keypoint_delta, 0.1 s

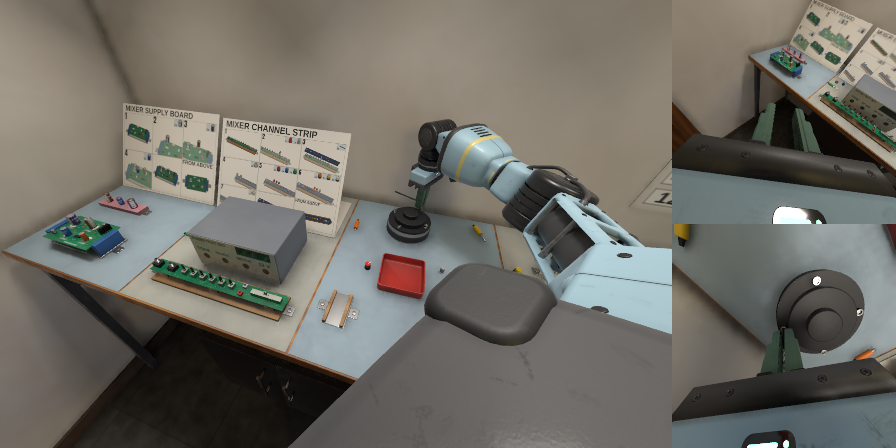R 256 455 644, 1 100 1, -72 1 -69, 4. L -565 271 43, -29 41 86, 95 0 31, 25. Base. Head -40 40. Camera 533, 0 64 77, 100 0 0

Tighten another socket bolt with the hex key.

R500500501499500494501500506 L500500500 E501500
